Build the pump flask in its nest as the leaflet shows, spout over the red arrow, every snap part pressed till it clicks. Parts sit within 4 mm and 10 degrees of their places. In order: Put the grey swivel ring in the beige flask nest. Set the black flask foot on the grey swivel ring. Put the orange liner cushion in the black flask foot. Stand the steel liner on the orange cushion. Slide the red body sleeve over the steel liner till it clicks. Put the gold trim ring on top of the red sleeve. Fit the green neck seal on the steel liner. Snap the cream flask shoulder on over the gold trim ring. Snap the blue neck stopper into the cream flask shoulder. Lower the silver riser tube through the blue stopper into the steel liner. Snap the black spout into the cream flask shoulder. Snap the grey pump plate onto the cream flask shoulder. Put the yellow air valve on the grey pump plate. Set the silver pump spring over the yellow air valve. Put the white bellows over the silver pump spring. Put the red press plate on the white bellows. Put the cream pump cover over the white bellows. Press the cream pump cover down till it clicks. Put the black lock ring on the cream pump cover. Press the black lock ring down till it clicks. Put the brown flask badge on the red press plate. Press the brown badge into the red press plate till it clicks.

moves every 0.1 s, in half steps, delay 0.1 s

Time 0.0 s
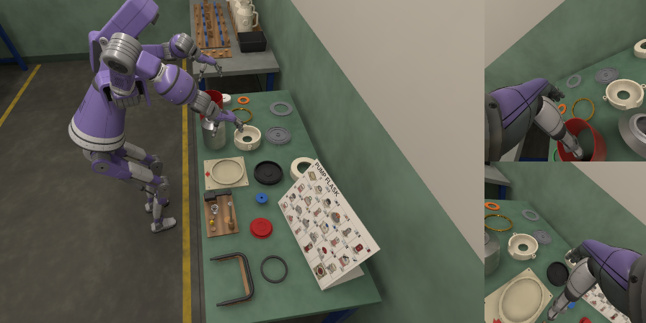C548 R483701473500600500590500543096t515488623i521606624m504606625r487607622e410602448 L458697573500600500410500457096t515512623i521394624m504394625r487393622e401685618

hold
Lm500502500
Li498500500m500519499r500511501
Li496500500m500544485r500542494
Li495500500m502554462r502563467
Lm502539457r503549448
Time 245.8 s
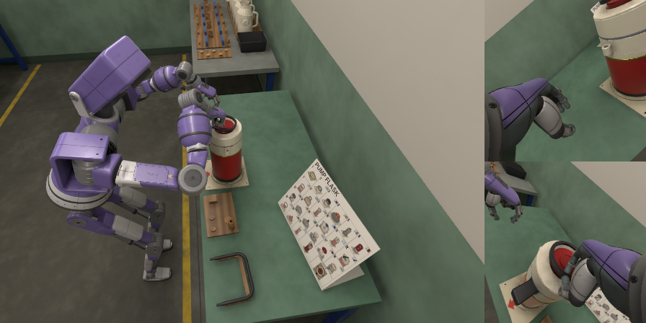C548 R472697472498600498579503562000t518535606i519555607m507546562r490543556e459680389 L457722543500600500400500504033t515478624i524429626m507429626r490459566e366705552

R500512500
R500510500
hold
hold
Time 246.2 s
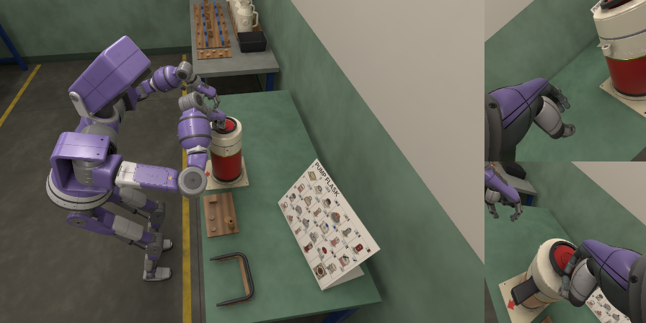C548 R472699471498600499579502562000t518535606i519555607m507546562r490543556e458682388 L457722543500600500400500504033t515478624i524429626m507429626r490459566e366705552

hold
Rt501503499i501496498
Rt499500500i500499500
Rt500499500i500501500
Rt500498500i500502500
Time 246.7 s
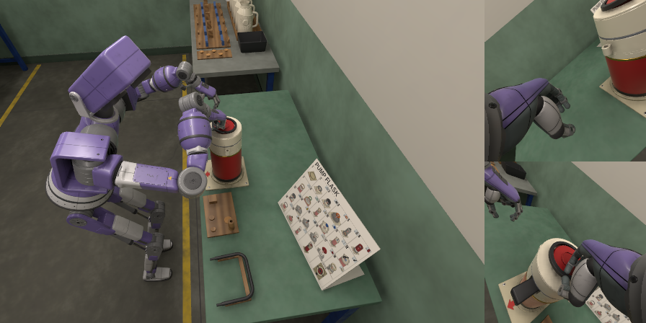C548 R472699471498600499579502562001t517535606i519555608m507546562r490543556e458682388 L457722543500600500400500504033t515478624i524429626m507429626r490459566e366705552

Rt501497501i500503500
Rt500497501i499503499
Rt500497500i499506500m500499504r500499504
Rt500499499m500499506r500499505
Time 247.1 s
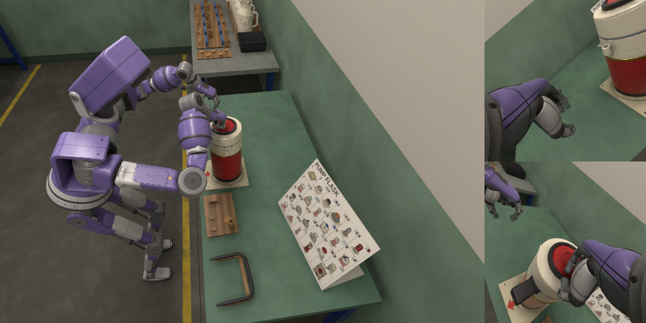C548 R472699471498600499579502562006t518531607i518559607m507545563r490543556e458682388 L457722543500600500400500504033t515478624i524429626m507429626r490459566e366705552

Rm500500506r500499505
Rm500500506r500499505
R500490500t499495500i499506500m500499505r500499505
R501474502t499490501i499511500m500500502
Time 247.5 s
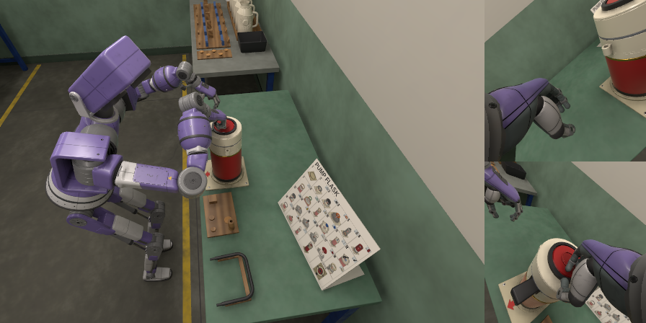C548 R472699471498600499579502562008t518530606i518563608m507544571r490541563e458682388 L457722543500600500400500504033t515478624i524429626m507429626r490459566e366705552

R511468510t498485502i498515501m500500502
R526472526501500497500t497486509i498516510m500500502r500500501e508458516
R536482534t498486514i499517517e508454516
R538488533t500483515i500513514e504472521
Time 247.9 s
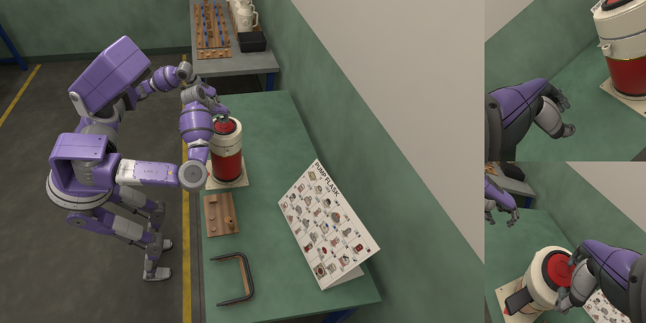C548 R476693475500600499579501562035t515514613i515583616m507544574r490540566e459677391 L457722543500600500400500504033t515478624i524429626m507429626r490459566e366704552

R527496523502500499500t501485509i500511506e501488521
R512496511t502492503
Rt500497500
R500500500
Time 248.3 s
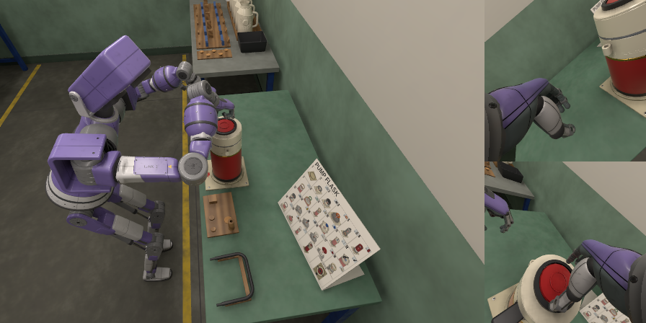C548 R480692479500600500579500562058t516498625i515597626m507544574r490540566e460672394 L457722543500600500400500504033t515478624i524429626m507429626r490459566e366704552

hold
hold
R502510499
R502520499
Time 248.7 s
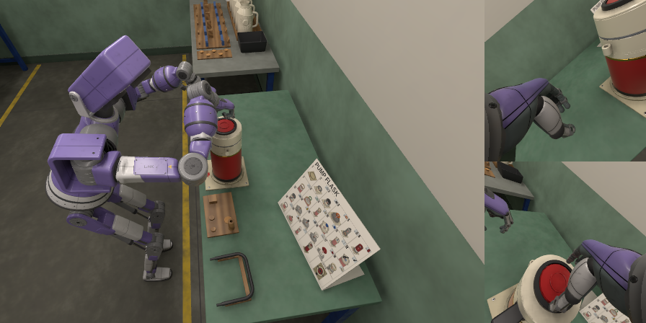C548 R480692479500600500579500562059t515497624i515597626m507544574r490540566e460673394 L457722543500600500400500504033t515478624i524429626m507429626r490459566e366704552

R502520499
R500514500
R499510498
R499510498
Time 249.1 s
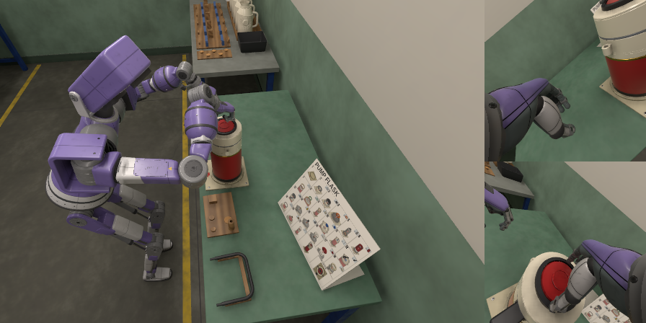C548 R480696479500600500579500562059t515497624i515598626m507544574r490540566e460675394 L457722543500600500400500504033t515478624i524429626m507429626r490459566e366704552

Rt500499500
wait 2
Ri500499500 Lt500501500i500498500m500500499
Lt500508502i499490502m499509495
Rt499499500i500498500 Lt500520502i496479502m498522478
Lt500528500i495472499m499526459
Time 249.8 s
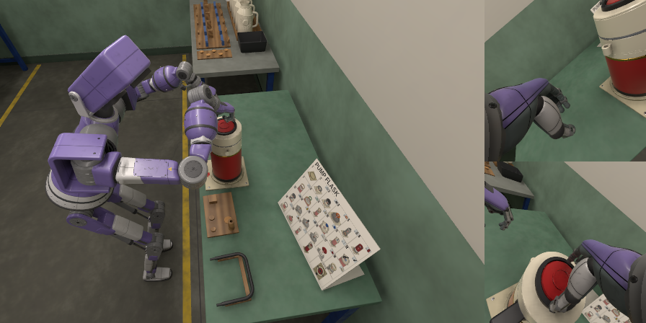C548 R480696479500600500579500562059t515497624i515598625m507544574r490540566e460675393 L457722543500600500400500504036t515480625i523426626m506432624r490459566e366704552

Lt500525497i494477496m502516461
Ri501498500 Li495487496
Lm500501492
Lm500500495
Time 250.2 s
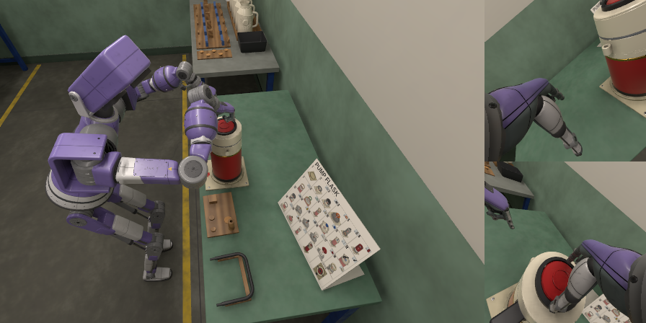C548 R480696479500600500579500562059t515496625i515598625m507544574r490540566e460675393 L457722543500600500400500504067t515510624i517398625m506457580r490459566e366704552

Ri500498501 Lm500499496
R497498499
R499480498
R505464490
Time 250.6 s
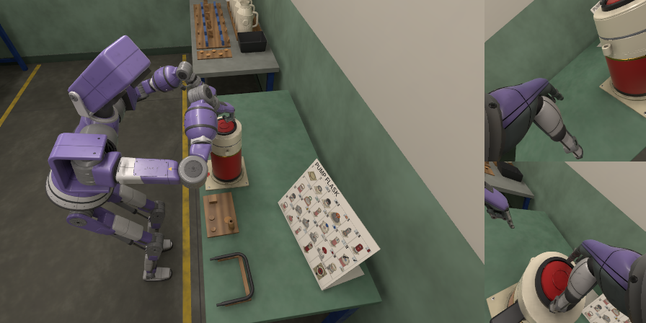C548 R480695479500600500579500562059t515496625i515597625m507544574r490540566e460674394 L457723543500600500400500504070t515512623i515397625m506457574r490459566e366704552

R519460467498504501500i500501500
R531476440498506504500 L500494493t500492501i499505500
R540500420496506505500 L503478475501504502500t500486501i499510500
R543520407497506507500t501500500 L507460451500508504500t500486499i500510500
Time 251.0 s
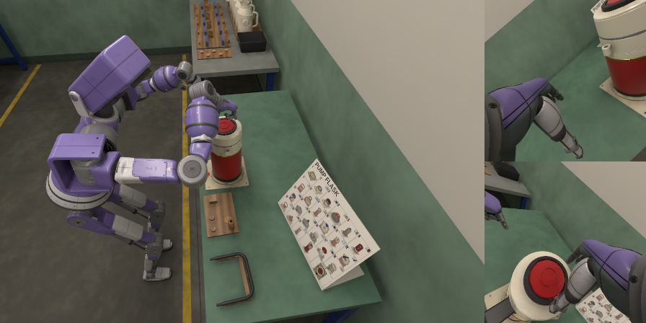C548 R484689472499600499580502560059t515496624i515597626m507544574r490540566e460672389 L457722543500600500400500504067t515510624i515399625m506457574r490459566e366704552

R540532406497508507500 L508446431500510504500t500488494i500507498
R536536408496508505500e483512425 L509440416500510504500t500489487i500508490
R534538405494508506500e480512427 L510436411500510507500t501489484i501512482
R531538407496508505500e477518434 L512440407499510506500t500496491i501509485
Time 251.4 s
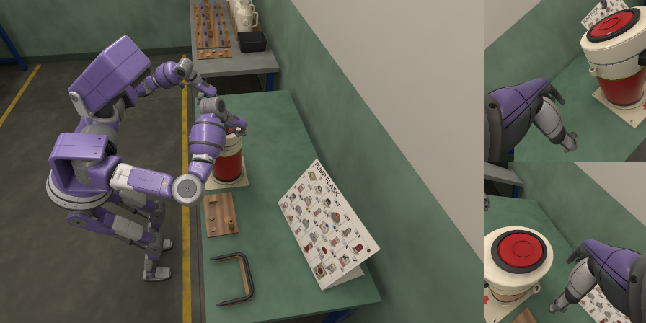C548 R493695452494600496583507555060t515496624i515597626m507544574r490540566e458675373 L459711529497600501401497510041t515491618i515413623m506457574r490459566e376699555

R531542407496508505500e473520434 L514444403500508504500t501496495i501502493
R529542408497506507500e471516440 L514448403500508504500t500499499i500499501e596466479
R527544405497508507500e467514440 L516450402499506503500t500495499i500502501m500500498r500500498e588444482
R523544405496508505500 L515454400499504503500t499501500i500500499m501500500r500501500e585440477
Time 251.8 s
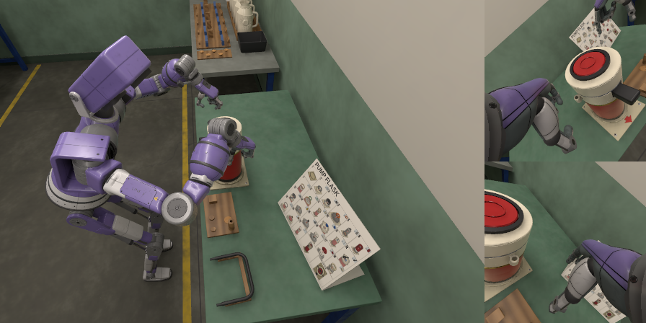C548 R500704431490599494586512550060t515496624i515597626m507544574r490540566e452679359 L462699508493600502402493517030t516484608i516421609m506457574r490459566e398694552

R521546406496508505500 L516460395498504504500t500498500i501503498m500500499r500500499e585440470
R521546406497508507500 L517466397t500496499i501505498m500500497r500500498e581438460
R520546404497508507500 L519472396498500501500t501494499i501506499r500500497e577436453
R517544407498508504500 L518480394t500502499i499498500m500500502r500500502e568434450
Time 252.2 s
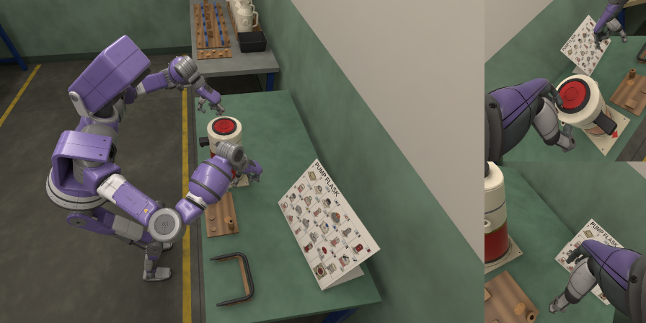C548 R505714411485599492588517545060t515496624i515597626m507544574r490540566e445682347 L466690486490600502402490519026t516482607i517425608m506456572r490460564e417680545

R513546404496510505500 L520488393498498501500e566440437
R513546404497510507500 L521496392498496501500e560448431
R513546404499508506500 L523508391500496500500e557464421
R509546406498508504500 L522520396499494498500e549486417
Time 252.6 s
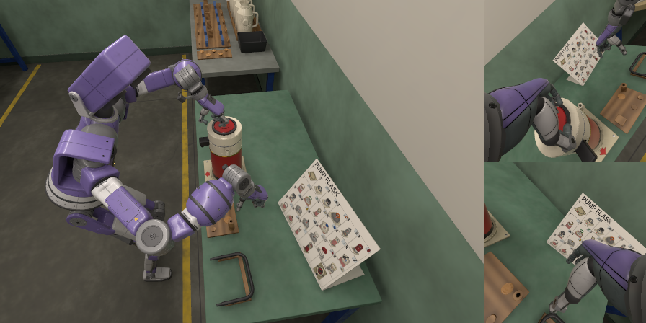C548 R508724390480598492590522538060t515496624i515597626m507544574r490540566e438683339 L471687462489599502402489517028t516483607i516423608m506456574r490460566e432667532

R507546406496510505500 L521532399497492499500
R505546404497510507500 L521544402499492498500
R505546404499508506500 L519556407499490498500e528512421
R501548405499508506500 L517568415498488497500e520506431
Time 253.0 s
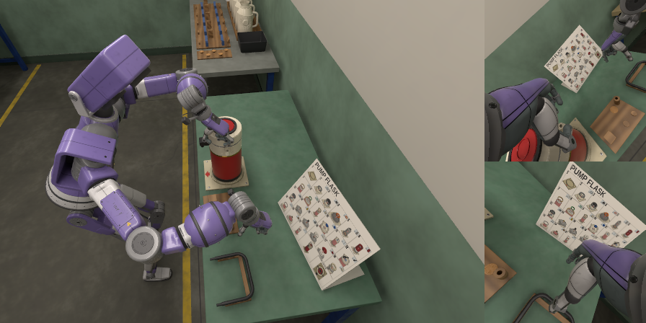C548 R510734369475596492591526532060t515496624i515597626m507544574r490540566e433683334 L476694440489599502401489512029t516483607i516423608m506456574r490460566e442666513

R499548401496510505500 L518580424498488497500e515518434
R497546402496510505500 L518588434498486497500e509538435
R497544405499510506500 L513594446498484497500e503550441
R495542411499508506500 L510602453500484496500e498554444
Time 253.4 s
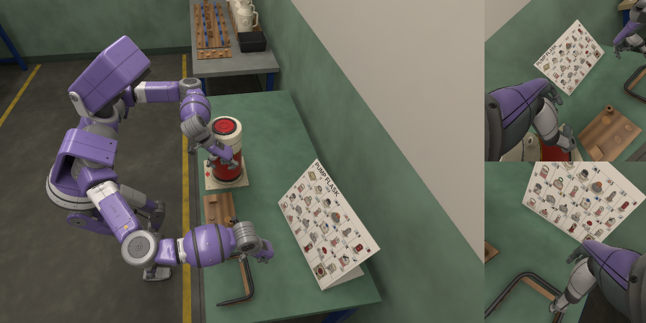C548 R510745345470595492592531524060t515496624i515597626m507544574r490540566e430685332 L480713421491600500400491500029t516483607i516423608m506456574r490460566e446673494

R492534432498506504500 L509604461500482496500e493554452
R493522452497506502500 L507606467498482494500e488562451
R497510476 L508610471498480494500e482568452
R500504496500500500500 L505612478500478496500
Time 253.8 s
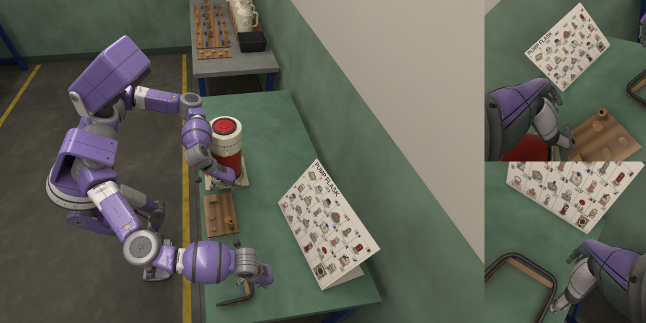C548 R509752331467594493592534519060t515496624i515597626m507544574r490540566e431686333 L483735413494600499401494487029t516483607i516423608m506456574r490460566e444685483

L502610485501476494500e467576455
L501612490500476493500e461578454
R500498500 L500612493500474493500e454576453
L500604496501478494500e453564452
